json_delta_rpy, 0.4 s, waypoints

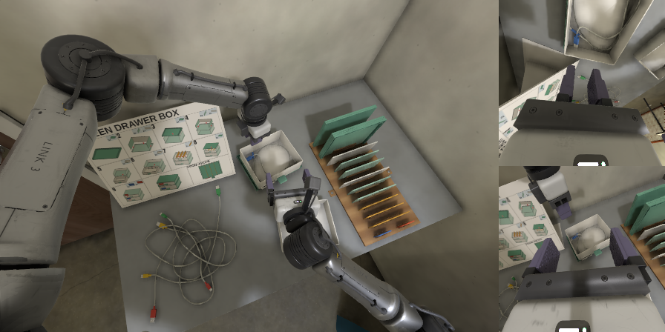R 439 -14 268, 87 39 -32, 41 -91 -1, 85. L 574 114 197, 0 0 -100, -67 -74 0, 24. Base. Head 17 66. Camera 217 18 803, 39 12 -91, 29 -96 0

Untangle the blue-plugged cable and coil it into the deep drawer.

{"right": {"position": {"x": -0.1, "y": 0.0, "z": -0.1}}, "left": {"position": {"x": -6.8, "y": -12.9, "z": -30.4}, "rotation": {"roll": 0.0, "pitch": 0.1, "yaw": -26.5}}, "base": {"forward": 0.1, "left": -0.1, "turn_left": 0.0}}
